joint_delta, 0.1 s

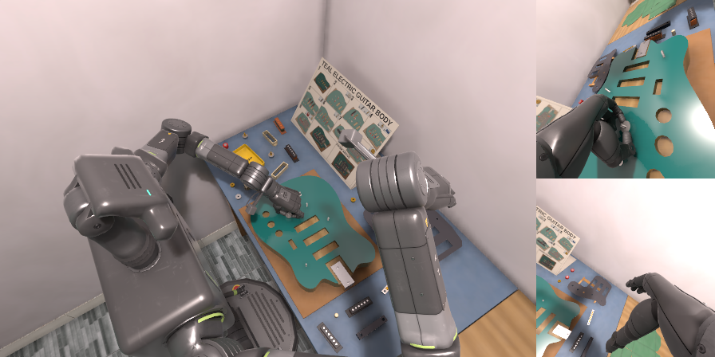R joints 106 39 -57 101 77 -111 55, 446 -181 1339, 0 0 -100, 100 0 0, 96, tips 15 -12 123, 21 106 124, 4 106 125, -13 107 122, -28 104 102. L joints 41 52 -71 119 41 -49 20, 369 121 870, 2 0 -100, -66 75 -2, 7, tips 17 -31 106, 18 -62 108, 6 -45 63, -10 -43 56, -22 -42 51. Torso joints 378. Base. Camera 126 -319 1890, 21 50 -84, 86 -51 -9

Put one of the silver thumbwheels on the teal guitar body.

R499501500501500501500500 L644509358431756600195493t500494497i502509496m500500500r500500500l500500500 T501 B500500500
